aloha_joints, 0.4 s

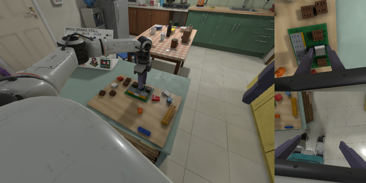R joints 138 25 -99 96 -46 97 -110, 363 -84 370, 0 0 -100, 0 -100 0, 128. L joints 84 50 -91 72 -92 83 -55, 545 373 47, 0 0 -100, 98 21 0, 43. Torso joints 371. Base. Head 41 45. Camera 131 53 512, 53 46 -71, 66 -75 0
[1.461, 0.879, -1.588, 1.265, -1.608, 1.454, -0.965, 0.34, 2.401, 0.444, -1.736, 1.675, -0.810, 1.701, -1.923, 1.00, 0.371, 0.000, 0.000, 0.000, 0.720, 0.792]

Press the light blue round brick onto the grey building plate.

[1.468, 0.881, -1.585, 1.269, -1.607, 1.463, -0.964, 0.34, 2.400, 0.444, -1.736, 1.675, -0.810, 1.701, -1.923, 1.00, 0.371, 0.000, 0.000, 0.000, 0.719, 0.792]
